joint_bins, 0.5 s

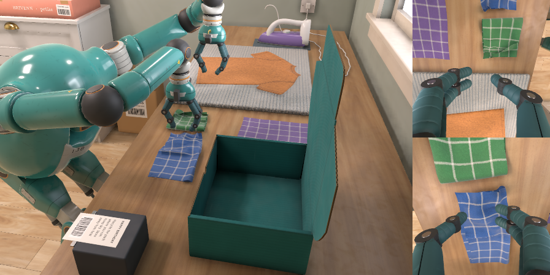R joints 138 32 -72 90 102 -96 77, 470 81 821, 2 1 -100, 98 21 2, 46, tips 0 -32 146, 12 31 147, -12 31 146. L joints 134 88 -60 103 -65 112 -116, 479 279 937, 1 -6 -100, -98 -20 0, 31, tips 0 25 146, 12 -23 146, -12 -23 147. Torso joints 229. Base. Camera 953 -783 1382, -36 77 -53, 91 42 0

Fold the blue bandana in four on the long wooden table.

129 130 131 135 129 127 106 70 128 134 127 128 124 128 128 124 129 128 125 125 127 124 128 156 70 128 129 128 128 126 128 128 127 128 128 128 128 128
